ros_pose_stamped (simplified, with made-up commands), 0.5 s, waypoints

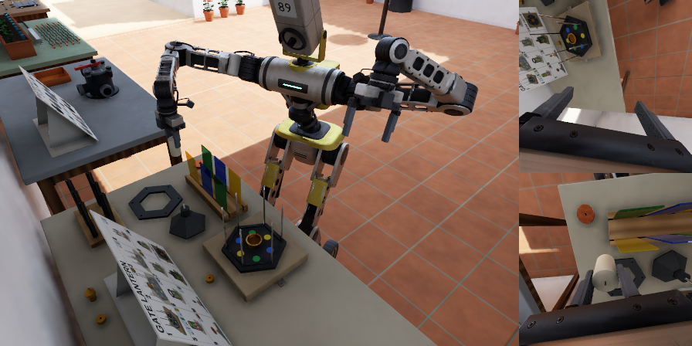R 407 -330 188, 1 0 -100, 21 98 0, 39. L 347 340 402, 39 0 -92, -65 71 -28, 110. Base. Camera 1133 518 873, -66 -43 -62, -54 84 -1
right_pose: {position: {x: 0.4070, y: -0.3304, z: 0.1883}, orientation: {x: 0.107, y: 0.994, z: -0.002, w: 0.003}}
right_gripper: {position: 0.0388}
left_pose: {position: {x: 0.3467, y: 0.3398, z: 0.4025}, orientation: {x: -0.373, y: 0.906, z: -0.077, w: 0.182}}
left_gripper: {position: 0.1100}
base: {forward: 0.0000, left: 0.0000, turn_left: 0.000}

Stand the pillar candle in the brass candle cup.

right_pose: {position: {x: 0.4299, y: -0.2194, z: 0.2591}, orientation: {x: -0.056, y: 0.998, z: -0.002, w: 0.001}}
right_gripper: {position: 0.0289}
left_pose: {position: {x: 0.3469, y: 0.3400, z: 0.4023}, orientation: {x: -0.373, y: 0.906, z: -0.077, w: 0.182}}
